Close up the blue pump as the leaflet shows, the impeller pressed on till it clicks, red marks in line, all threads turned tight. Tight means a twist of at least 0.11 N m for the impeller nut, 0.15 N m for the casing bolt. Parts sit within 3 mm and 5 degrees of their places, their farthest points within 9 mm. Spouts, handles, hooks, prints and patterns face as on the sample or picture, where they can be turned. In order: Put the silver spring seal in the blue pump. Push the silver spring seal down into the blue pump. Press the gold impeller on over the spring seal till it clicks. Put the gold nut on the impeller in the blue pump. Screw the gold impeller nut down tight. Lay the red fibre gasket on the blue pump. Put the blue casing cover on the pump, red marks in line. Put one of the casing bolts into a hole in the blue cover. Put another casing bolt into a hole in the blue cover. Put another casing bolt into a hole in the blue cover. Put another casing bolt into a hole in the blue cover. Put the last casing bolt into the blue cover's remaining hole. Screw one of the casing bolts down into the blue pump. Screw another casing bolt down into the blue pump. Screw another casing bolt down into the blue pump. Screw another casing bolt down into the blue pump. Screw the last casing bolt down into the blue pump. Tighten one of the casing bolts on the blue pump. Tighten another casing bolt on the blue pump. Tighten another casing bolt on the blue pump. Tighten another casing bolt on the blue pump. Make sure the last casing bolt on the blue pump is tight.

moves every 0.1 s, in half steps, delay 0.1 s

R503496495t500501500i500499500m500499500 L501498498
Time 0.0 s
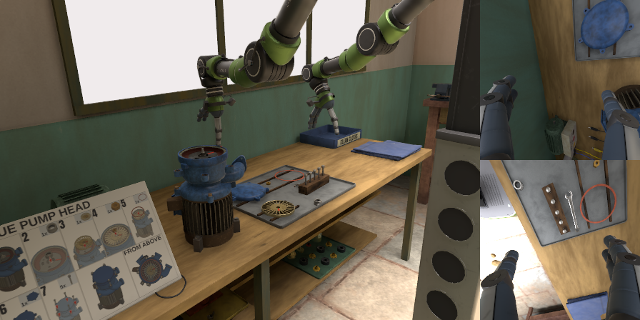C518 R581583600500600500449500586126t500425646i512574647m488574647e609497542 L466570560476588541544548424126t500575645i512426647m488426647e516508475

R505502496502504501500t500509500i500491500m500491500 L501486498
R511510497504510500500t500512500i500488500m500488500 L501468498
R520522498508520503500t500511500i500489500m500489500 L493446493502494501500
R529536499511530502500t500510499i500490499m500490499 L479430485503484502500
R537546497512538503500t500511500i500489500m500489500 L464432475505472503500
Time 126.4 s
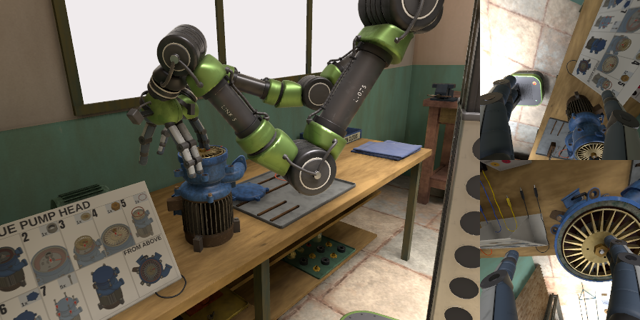C518 R456567489489599491575514565126t500425646i512578645m488576646e559539518 L457555417500600500416500554126t500575645i512426647m488426647e531561422

R470500571m500499500
R424502599
R432500564
R480498490
R540496428
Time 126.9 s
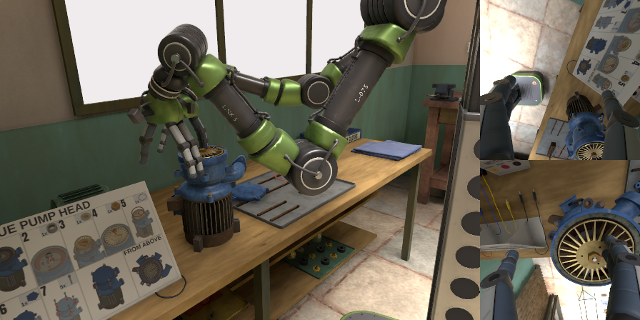C518 R449568499490599491575514565126t500425646i512574646m488574646e553531523 L457555418500600500416500554126t500575645i512426647m488426647e531561422

R586494400
R578494435
R532498506
R470500571
R424502599
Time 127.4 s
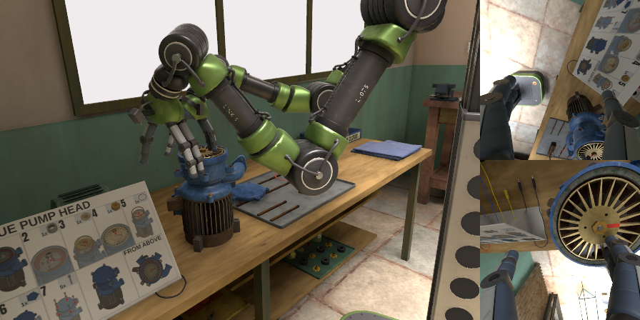C518 R459567489489599491575514565126t500425646i512575646m488574646e559539520 L458554417500600500416500554126t500575645i512426647m488426647e531561422

R419500584
R447496552
hold
hold
hold
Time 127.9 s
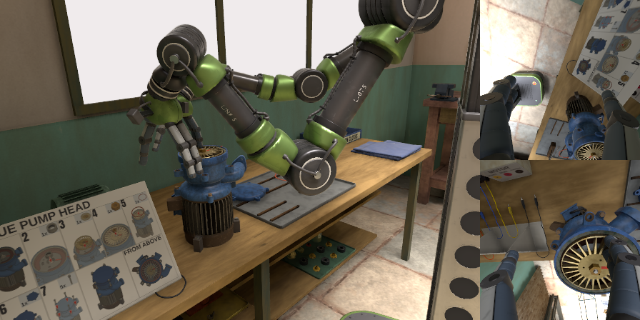C518 R446567502490599491575514565126t500425646i512574646m488574646e551529524 L457555417500600500416500554126t500575645i512426647m488426647e531561422

hold
R524500461
R547500421
R579500396
R592498409
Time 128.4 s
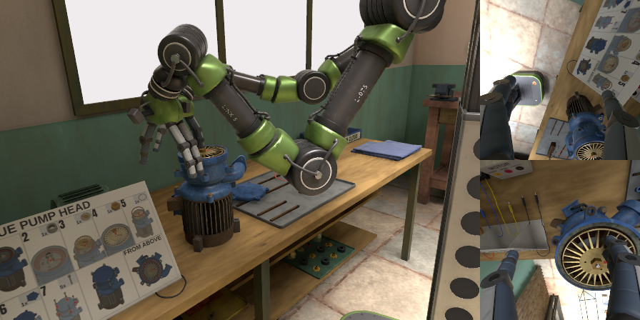C518 R450567495490599491575514565126t500425646i512574646m488578645e555534520 L457555418500600500416500554126t500575645i512426647m488426647e531561422

R558498470m500494503
R503500540i500495502m500498501
R444498590i500498501
R418500590
R451498529
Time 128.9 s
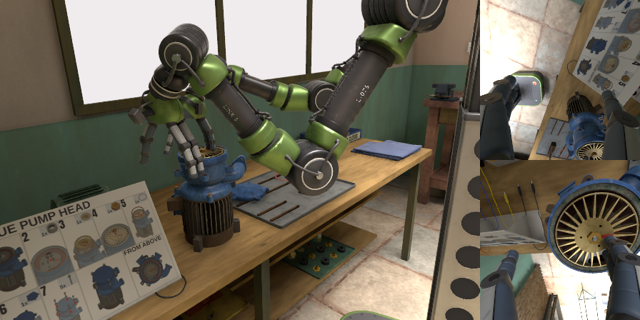C518 R454567495490599491575514565126t500425646i512574647m488574647e555534522 L458555417500600500416500554126t500575645i512426647m488426647e531561422

R508496458
R565496411
R588494411
R557498469m500494503
R509500534m500498501
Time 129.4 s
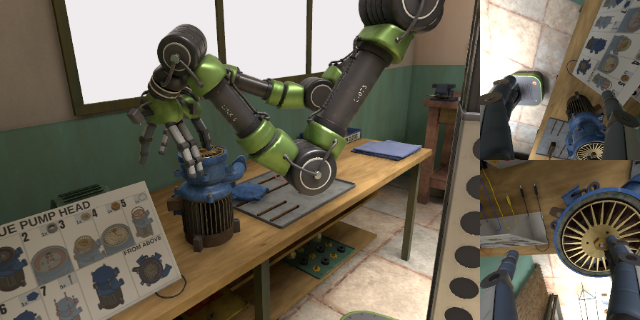C518 R458567487489599491575514565126t500425646i512576646m488575646e560540517 L458555417500600500416500554126t500575645i512426647m488426647e531561422

R481500561
R482500548
hold
R502496504
hold
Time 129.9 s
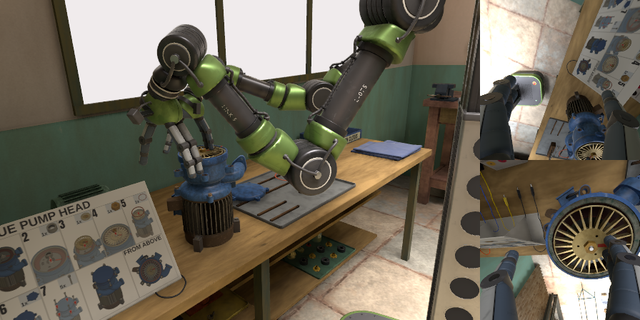C518 R456567495490599491575514565126t500425646i512574647m488574647e558538521 L457555418500600500416500554126t500575645i512426647m488426647e531561422

hold
hold
R506498506t500504500i500496500m500496500
R508498510t500512500i500488500m500488500
R513498510502498501500t500512500
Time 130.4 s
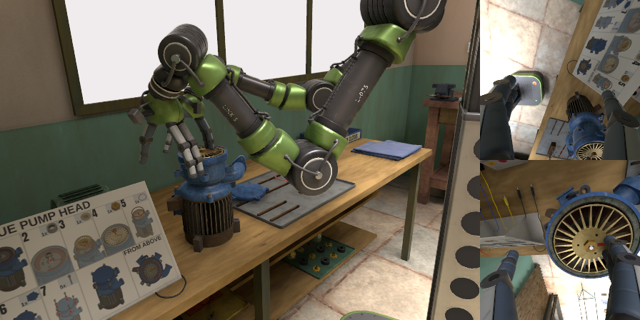C518 R456567495490599491575514565126t500428646i512571647m488571647e558539521 L457555417500600500416500554126t500575645i512426647m488426647e531561422

R514498511t500511499i500490499m500490499
R513498510504494498500t500511499i500490499m500490499
R511498509505490496500t500511500i500489500m500489500
R509498508507488497500t500513500i500488500m500488500
R507498507507486497500t500513497i500487498m500487498
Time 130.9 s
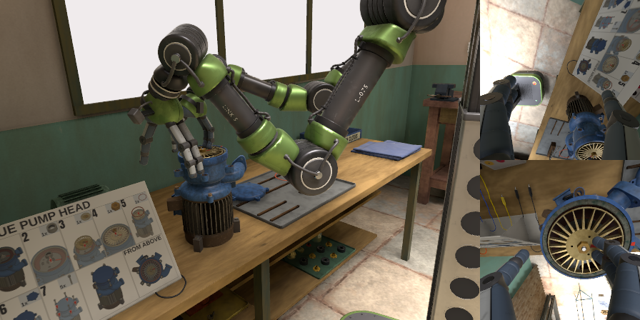C518 R458567497491599493573512568090t500446645i512553646m488553646e558539522 L458555417500600500416500554126t500575645i512426647m488426647e531561422

R508498505508484495500t500512493i500488494m500488494
R508496505508482495500t500513486i500487488m500487488
R508496505508482495500t500512487i500487486m500487486
R508498505508482495500t500511491i500489490m500489490
R507498504508482495500t500511496i500490495m500490495
